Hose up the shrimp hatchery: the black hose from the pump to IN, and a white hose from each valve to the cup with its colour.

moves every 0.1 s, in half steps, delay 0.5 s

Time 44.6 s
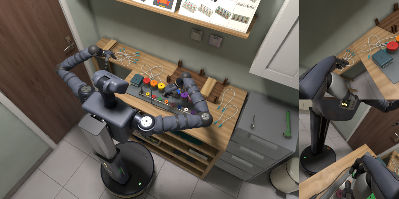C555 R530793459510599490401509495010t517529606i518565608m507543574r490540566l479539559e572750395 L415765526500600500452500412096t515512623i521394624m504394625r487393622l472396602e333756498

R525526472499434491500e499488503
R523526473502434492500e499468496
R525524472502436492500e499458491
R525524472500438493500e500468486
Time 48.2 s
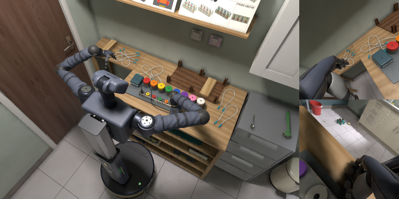C555 R545837443523597509478514403011t518528606i518565608m507543574r490540566l479539559e571758401 L415765526500600500452500412096t515512623i521394624m504394625r487393622l472396602e333755498

R496506501497516502500
Rt499501500
hold
hold
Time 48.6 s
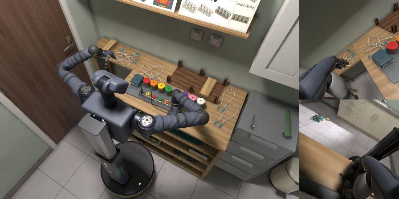C555 R541837442523597498446510416011t518528607i518565608m507543574r490540566l479539559e571760401 L415765526500600500452500412096t515512623i521394624m504394625r487393622l472396602e333755498

R504500499t500504500i501495500
R507498500500500500500
Ri500495500
Rt500502500i500495500
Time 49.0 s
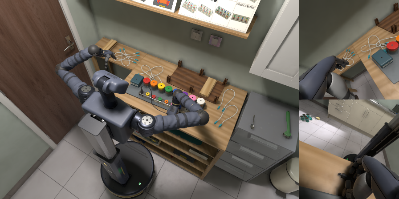C555 R541837442522598495440509420009t517530606i518565608m507543574r490540566l479539559e570759401 L415765526500600500452500412096t515512623i521394624m504394625r487393622l472396602e333755498

Rt500499500i500499500
Rt501504497i501494496m500500499r500501498l500500499
Rt502512493i503489492m500500497r500500497l500500497
Rt502517490i503485490r500500497
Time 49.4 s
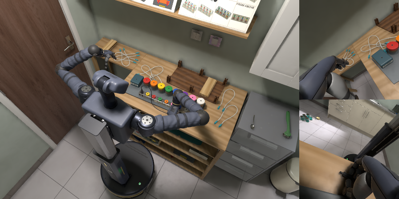C555 R542837442522598495440509420003t517533606i518560608m507543574r490540566l479539559e571759401 L415765526500600500452500412096t515512623i521394624m504394625r487393622l472396602e333755498

R500498500t501515492i502486491m500500497r500500497l501500497
R497482502501504502500t501516492i501484491m500500497r500500497
R493460504501506502500m500500497r500500497l501501498
R489440509502512503500t502516491i502483490m500500497r500500497l500500498
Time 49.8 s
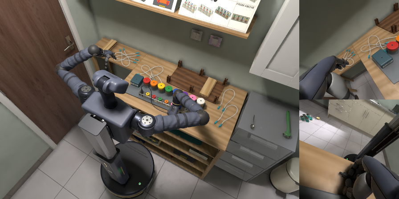C555 R542837442522598495440509420001t518535605i520558607m507544572r490540564l479539557e571759401 L415765526500600500452500412096t515512623i521394624m504394625r487393622l472396602e333755498

R483426518503518505500m500500497l500500498
R477410527504528507500m500500497r500501497l500500498e505466492
R472400530507534507500e502462492 Le501502502
R468396535508538509500m500500497l500501499e500466493
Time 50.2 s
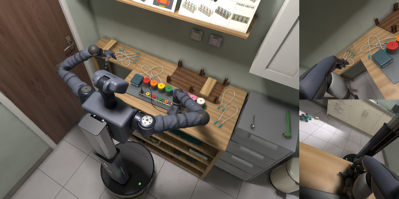C555 R541833443521598495438509422000t518535606i520558608m507544569r490540561l479540555e571758400 L415765526500600500452500412096t515512623i521394624m504394625r487393622l472396602e333755498

R463396538508540509500e500470493
R458400546514542510500m500501498r499501499l500501499e498466497
R451408553519540511500
R445420562526536514500
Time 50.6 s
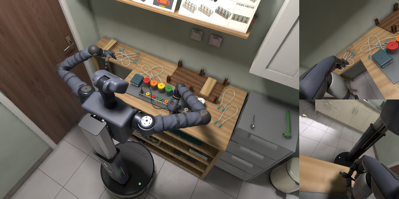C555 R536815448516599496425509435000t518535606i519557608m507544565r490541558l479540552e571751398 L415765526500600500452500412096t515512623i521394624m504394625r487393622l472396602e333755498

R439434568531534515500i503484489r500502499l500501499
R434450574538532514500e497488509
R430462579543528510500e496484512
R427472583546524508500
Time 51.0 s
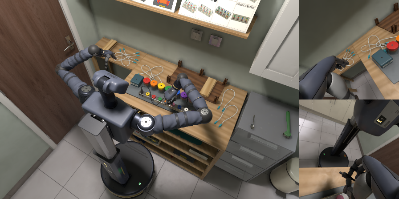C555 R527794458508600502408508461001t518535606i519557608m507544563r490541557l478541551e571744397 L415765526500600500452500412096t515512623i521394624m504394625r487393622l472396602e333756498

R424482585549522509500
R424494588551520505500
R424502585550518503500e488492544
R432504575546516501500e487484542
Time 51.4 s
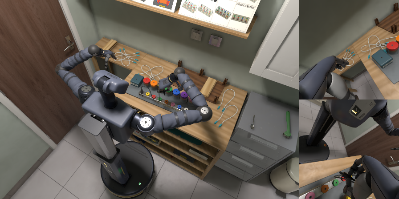C555 R511781476502595530401506488001t518535606i519557608m507545563r490543556l478542551e570741399 L416765526500600500452500412096t515512623i521394624m504394625r487393622l472396602e333755498

R440506565543514501500e480478546
R444508558539512498500e479484549
R447512554534510497500e482520557
R448516553533510495500e484572563
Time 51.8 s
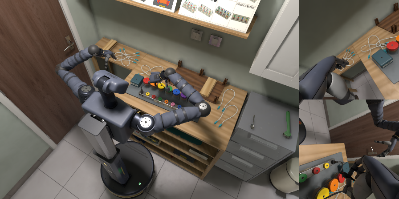C555 R497779494505582556400504503001t518535606i519557608m507545563r490543556l478542550e568740407 L415765526500600500452500412096t515512623i521394624m504394625r487393622l472396602e333755498

R451520553534512497500e478618569
R447528561537518495500e458646575
R440540570541524493500e432652580
R435556573541526490500e414648573
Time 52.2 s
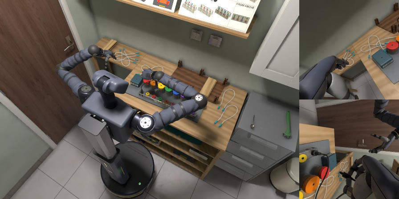C555 R485779507512564575401503513001t518535606i519557608m507545563r490543556l478542550e564738419 L415765526500600500452500412096t515512623i521394624m504394625r487393622l472396602e333755498

R437572567538526489500e403638556
R447580554532524491500e406620535
R460576538525520491500
R475566524516514492500
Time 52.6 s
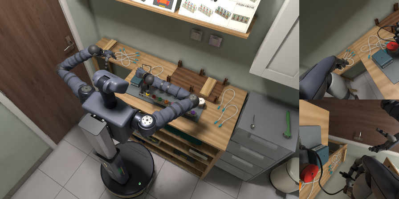C555 R474784521524544587404502526001t518535606i519557608m507545563r490543556l478542550e555765434 L416765526500600500452500412096t515512623i521394624m504394625r487393622l472396602e333755498

R486554511511506495500
R493536504505502497500
hold
hold
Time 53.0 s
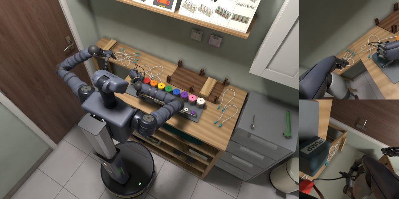C555 R464798533541522588409500543001t518535606i519557608m507545563r490543556l478542550e536789443 L415765526500600500452500412096t515512623i521394624m504394625r487393622l472396602e333755498

hold
R498510494501500502500
R497520492502500503500
R498526494
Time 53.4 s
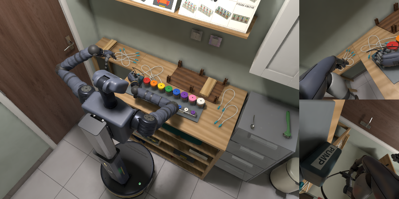C555 R462806535545518588411500545001t518535606i519557608m507545563r490543556l478542550e531796442 L415765526500600500452500412096t515512623i521394624m504394625r487393622l472396602e333755498

R501524497
R502520499
R500514500
R500508500
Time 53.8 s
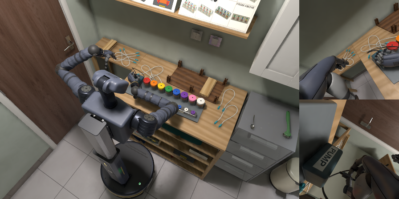C555 R462808534544517588411499545001t518535606i519557608m507545563r490543556l478542550e531798441 L415765526500600500452500412096t515512623i521394624m504394625r487393622l472396602e333755498

hold
hold
R503510501t503519489i504481485
R506514501t504523485i505477481
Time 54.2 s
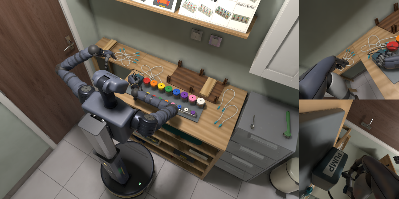C555 R462812534544517588411498545001t518535606i519557608m507545563r490543556l478542550e530800439 L415765526500600500452500412096t515512623i521394624m504394625r487393622l472396602e333755498

R506518501t505524484
R506520501
R506522501i506476480e501504497
R507526503e501504497
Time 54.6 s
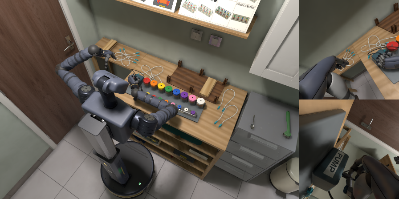C555 R462812534544517588411498545001t517535606i519557608m507545563r490543556l478542550e530800439 L415765526500600500452500412096t515512623i521394624m504394625r487393622l472396602e333755498

R507528503e499506496
R508526502
R507524500
Rt505523483i506476481
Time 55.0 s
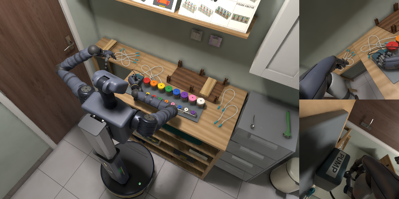C555 R462813534544516588411497545000t517536605i518557608m507545563r490543556l478542550e530801439 L415765526500600500452500412096t515512623i521394624m504394625r487393622l472396602e333755498

hold
hold
R504512499499502498500t502513493i503486492
R500502500502500499500t500499500i500499500
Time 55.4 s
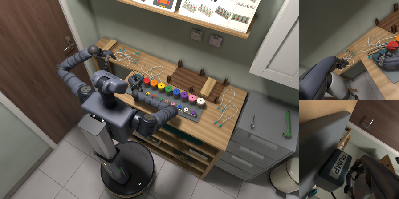C555 R462814534544516588411497545000t516536605i518558608m507545563r490543556l478542550e530801439 L415764526500600500452500412096t515512623i521394624m504394625r487393622l472396602e333755498

R500500500t500498500i500501500
R501500497t500497500i500502500
R495496484t501496500i500503499
R487486465t500493500i499508499m500499503r500499502l500499501
R481472448t500493501i499508499m500499506r500496504l501497503
R477456439t500496501i499505500m500500506r500499505l500498504e506496501
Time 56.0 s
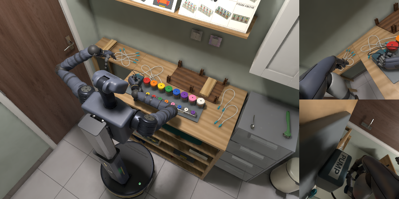C555 R462814534544516588411497545002t516535606i518559609m507545563r490543556l478542550e530801439 L415765526500600500452500412096t515512623i521394624m504394625r487393622l472396602e333755498

R485428443m500500506r500499503l501498504e509480511
R500406452498502501500m500500505r500500502l501500505e515466516
R532400460493506504500m500500504r500500502e529456512
R560408464487512506500r500500502e541450504
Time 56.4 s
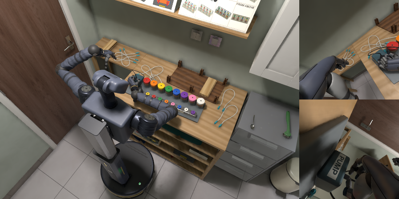C555 R460812529544516588411497545011t517529605i518565608m507544565r490542557l478541551e531802437 L415765526500600500452500412096t515512623i521394624m504394625r487393622l472396602e333755498

R583422465482516509500r500500502l500500502e549450492
R597436466480518513500r500500502e555452478
R606448465477522515500r500500502
R609456465473524517500r500500502
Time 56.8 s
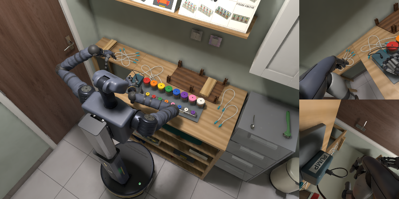C555 R460794516545518588411497546015t517526606i517568608m507544573r490541562l479539558e535796439 L415765526500600500452500412096t515512623i521394624m504394625r487393622l472396602e333755498

R607464466469530525500
R605468467466534532500
R597472470464536536500
R590476473466538539500
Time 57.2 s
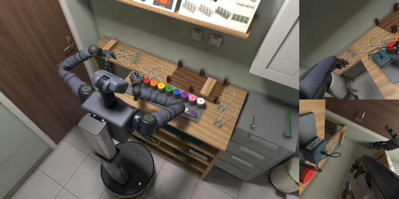C555 R480780508553534578418497557015t517526606i517568608m507544574r490541565l479539559e547786435 L415765526500600500452500412096t515512623i521394624m504394625r487393622l472396602e333755498

R582482475468540542500
R577484476471540543500
R571486478473538544500e520486475
R568488480477536546500e521488470
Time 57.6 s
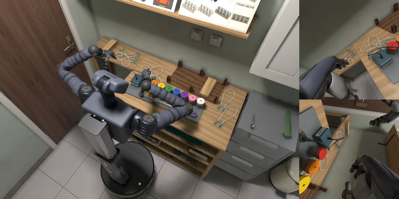C555 R502775500557562553433498575015t517526606i517568608m507544574r490541566l479539560e555779428 L415765526500600500452500412096t515512623i521394624m504394625r487393622l472396602e333755498

R565490479483536547500e527482456
R561492480484536546500e525486455
R553492482488532541500
R541496485492528536500
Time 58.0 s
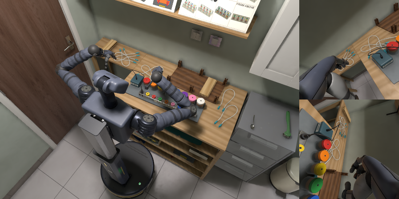C555 R516772495547585526455498589015t517526606i517568608m507544574r490541566l479539560e559776423 L415765526500600500452500412096t515512623i521394624m504394625r487393622l472396602e333755498

R531496489496522527500
R523498492499516520500
R512500497498508511500
hold
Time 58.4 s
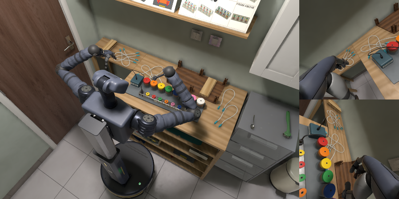C555 R528771489519598505480499598015t517526606i517568608m507544574r490541566l479539560e564774415 L415765526500600500452500412096t515512623i521394624m504394625r487393622l472396602e333755498

R500498500500500500500
hold
hold
Li499500500m500507500r500502500
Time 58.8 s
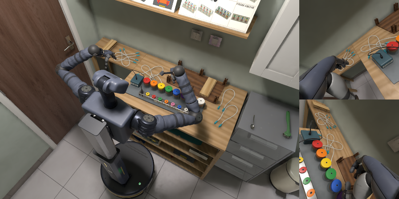C555 R534770487500600501494499600015t517526606i517568608m507544574r490541566l479539560e565775411 L415765526500600500452500412096t515512623i521394624m504394625r487393622l472396602e333755498

Li497500500m500533494r500520501l501508504
Li495500500m501555473r501551487l503537506
Lm502549457r502561457l507561486
Li497500500m502525462r502540448l506551460
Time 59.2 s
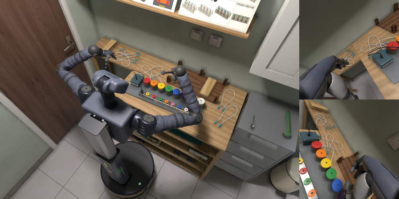C555 R534770487500600500495500600015t517526606i517568608m507544574r490541566l479539560e565775411 L415765526500600500452500412096t515512623i521394624m504394625r487393622l472396602e333755498

Lm501507480r502513465l504524456
Lm500502493r501501488l501504475
Lm500501495
R499498498t501503500i501497500 L500498500t500496501i500508501r500499496l500499495
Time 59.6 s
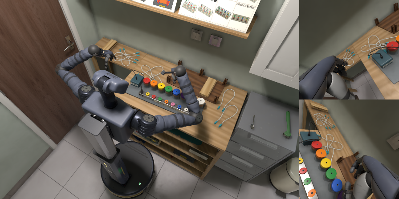C555 R534770487500600500495500600015t517526606i517568608m507544574r490541566l479539560e565775411 L415765526500600500452500412072t515512623i516396624m505453590r489456592l477450598e333755498

R494488487500506500500t501504499i501496499l500500499 L500486500t500488501i500516500
R487476473500512500500t500502500i500498500l500499500e511474488 L498470501t500487501i500515496
R480462458500520500500t500504498i500496498r500500499l500500499e519448478 L495454503t500489498i500514487
R475450447500526500500t500499500i500500501r500499500l500500501e521430474 L489444505t500490493i501512484
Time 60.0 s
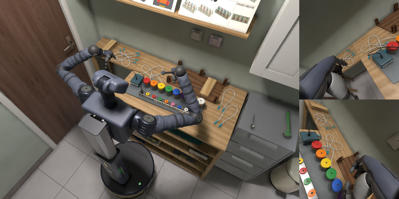C555 R534770487500600500495500600014t517526606i517568608m507544574r490541566l479539560e565775411 L415765526500600500452500412071t515512623i515395624m506457576r490460570l479462563e333755498

R474438434500532500500t501502499i501496499m500500499r500500499l501500499e519412471 L489440505t500488485i501510488
R480430425500538500500t500498501i500502501m500500501r500500501l501500501 L487444506t500489485i501510495
R508428424498542501500e512400442 L490454507t501489489i501510499e510474508
R541434428498544501500e512400411 L494466506t501489495i500505500e499472498
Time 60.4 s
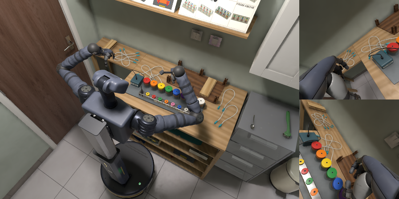C555 R531764481500600501506499600008t517531605i518564607m507544574r490541565l478539559e567769408 L415757527500600500452500412044t515496623i515418616m506457575r490460566l479461559e336755501

R571450433498538501500e507432393 L498480501t501490498i500505500
R585472440498526501500e501470395 Lt500497500i500502499m500500499
R587488453e498498406 Lt500493498i502511496m500500497r500500498l500500498
R574500464e495510422 Lt500499500i500502500m500499500r500501500l500501500
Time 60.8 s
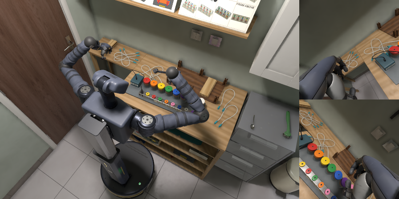C555 R530750465501600501534499594010t517529606i518565608m507544574r490540566l479539560e571751401 L412747529500600500452500412022t516481607i517431608m506457575r490460566l479461559e339751504

R555504471e495514444 Lt501498501m500500501l500500501
R538502478 Lt501498500i500502500m500500501r499500500l500500501
R518500488 Lt501488496i502511495m500500497r500499498l501499498
Lt500499500i500498501m500500501r500499500l501500500
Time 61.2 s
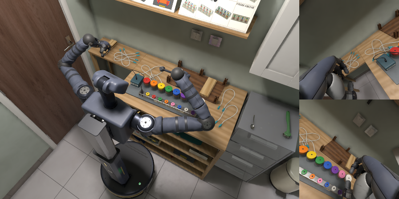C555 R547745453500600500548500588010t517529606i518565608m507544575r490540566l479539560e571742379 L412745528500600500452500412010t517472605i518438605m506457573r490460565l479461558e339749503

Lt500503501r500500501l500500501
L498500501t500506502m500500502
R500500500 B500500499
B500500492
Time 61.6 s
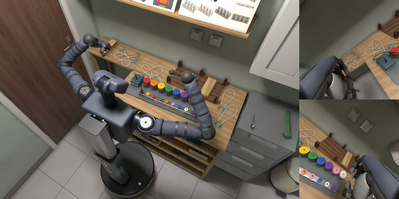C555 R554745449500600500548500588010t517529606i518565608m507544575r490540566l479539560e570744370 L412745528500600500452500412001t518466604i519443604m506457572r490460565l479461558e339749504

B500500479
L503500498 B500500464
R503500498 B500500451
R504500495500502500500 L504498499 B500500440
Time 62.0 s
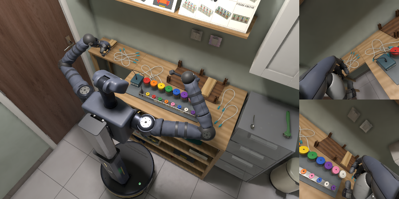C555 R554745450500600500548500588010t517529606i518565608m507544575r490540566l479539560e570744370 L412745528500600500452500412010t518471606i518435608m506457574r490460566l478461560e339749503

R502500496 B500500432
L502500499 B500500427
B500500426
L501500499500502500500 B500500428
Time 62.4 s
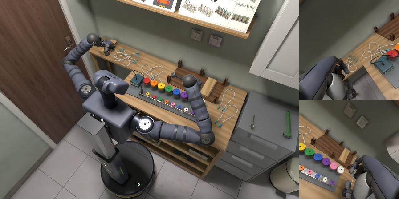C555 R559745435500600500558500582010t517529606i518565608m507544575r490540566l479539560e567744357 L428745530500600500442500419010t518471606i518435608m506457574r490460566l478461560e350749512

B500500433
L499500502500500500500 B500500441
L497500501 B500500452
B500500465
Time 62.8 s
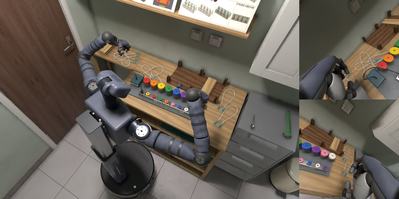C555 R564745407500600500575500567010t517529606i518565608m507544575r490540566l479539560e556744329 L457745528500600500426500433010t518471606i518435608m506457574r490460566l478461560e376749527

L496500503 B500500479
R498500504
R500500504 L496500503
R500500504500498500500
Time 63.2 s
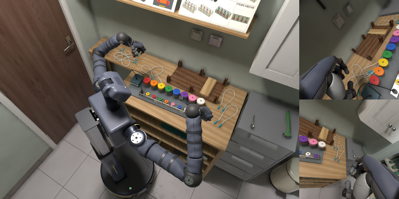C555 R564745385500600500584500554010t517529606i518565608m507544575r490540566l479539560e542744308 L478745522500600500416500446010t518471606i518435608m506457574r490460566l478461560e400749535

hold
hold
hold
E506499
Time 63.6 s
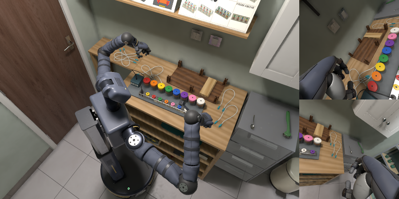C555 R564745382500600500586500552010t517529606i518565608m507544575r490540566l479539560e539744305 L480745521500600500414500449010t518471606i518435608m506457574r490460566l478461560e405749536

E526493
E557485
E584477
E596474
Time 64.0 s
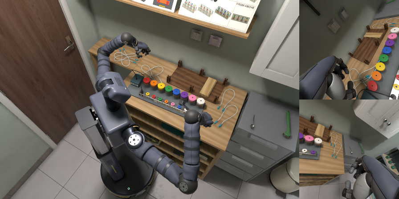C555 R564745382500600500585500552010t517529606i518565608m507544575r490540566l479539560e539744305 L480745521500600500414500448010t518471606i518435608m506457574r490460566l478461560e404749536

E585477
E556485
hold
hold
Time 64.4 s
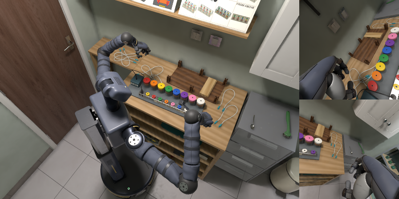C555 R564745382500600500585500552010t517529606i518565608m507544575r490540566l479539560e539744305 L480745521500600500414500448010t518471606i518435608m506457574r490460566l478461560e404749536

hold
hold
hold
hold
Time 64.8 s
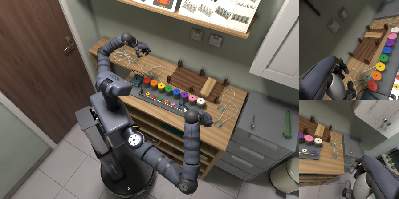C555 R564745382500600500585500552010t517529606i518565608m507544575r490540566l479539560e539744305 L480745521500600500414500448010t518471606i518435608m506457574r490460566l478461560e404749536

L497512509499510498500
L494526519499520498500
L488540532497532499500
L487550541494542499500
L484562550493550497500
L482568559493556497500
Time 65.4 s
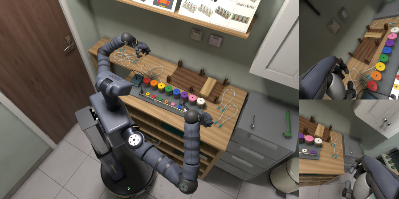C555 R564745382500600500585500552010t517529606i518565608m507544575r490540566l479539560e539744305 L480745521500600500414500449010t518471606i518435608m506457574r490460566l478461560e403749535

L481572564493560497500
L480576565494562499500
L479578568494564499500
L479578568494564502500
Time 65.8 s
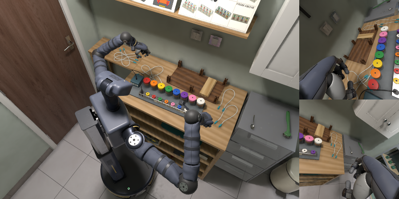C555 R564745382500600500585500552010t517529606i518565608m507544575r490540566l479539560e539744305 L477756529500600496402499478010t518471606i518435608m506457574r490460566l478461560e388752531

L481578567494564502500
L480578565495564503500
L480580565496562505500
L480582565496562505500e592528521
